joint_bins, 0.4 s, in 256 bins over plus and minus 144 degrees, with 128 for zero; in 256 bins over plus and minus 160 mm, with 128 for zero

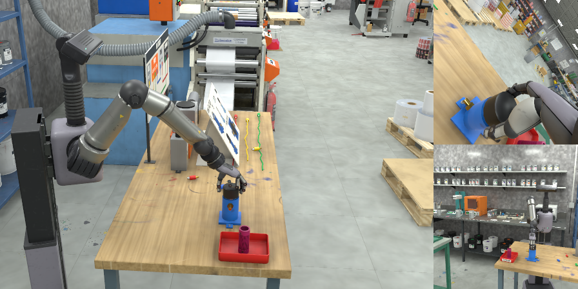R joints 150 8 -2 106 -59 -13 63, 551 -213 121, -1 0 -100, 96 -27 -1, 64, tips 13 1 105, 20 78 105, 5 78 105, -8 34 55. Torso joints 773. Base. Camera 82 -1622 945, 26 88 -40, 96 -27 2

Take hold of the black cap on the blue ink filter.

118 157 151 119 138 110 70 204 128 128 128 128 128 128 128 128 128 128 128 128 128 128 128 128
